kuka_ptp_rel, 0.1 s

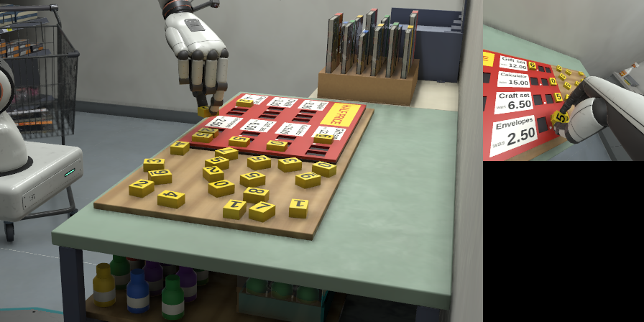R joints -33 -6 122 -65 73 77, 508 133 949, 5 -3 -100, 73 -68 5, 11, tips 21 44 177, 22 89 178, 10 63 92, -14 60 82, -31 59 74. Torso joints 396. Base. Camera 950 -1244 1319, -24 91 -33, 96 26 2

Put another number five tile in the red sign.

PTP_REL {A1 -2.34, A2 4.84, A3 -5.46, A4 -0.57, A5 7.31, A6 3.48}
GRIP(0.0)
